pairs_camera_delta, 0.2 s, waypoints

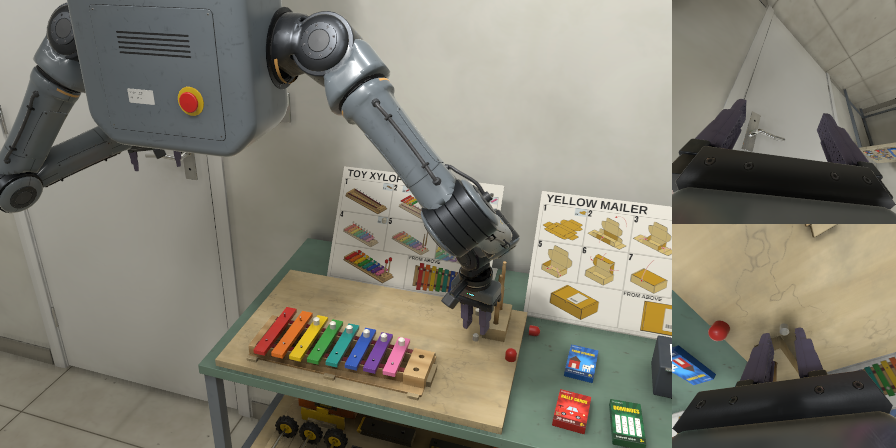R 310 221 1474, 12 81 57, -81 -25 53, 30. L -459 -159 1713, -9 57 82, -97 13 -20, 94. Base. Camera 944, -3 -89 -46

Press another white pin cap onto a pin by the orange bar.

R: position x=-1 y=+17 z=+10 rotation rx=+0.0 ry=+0.0 rz=+0.0 | L: position x=+0 y=+0 z=+0 | base forward=+0 left=+0 turn_left=+0.0
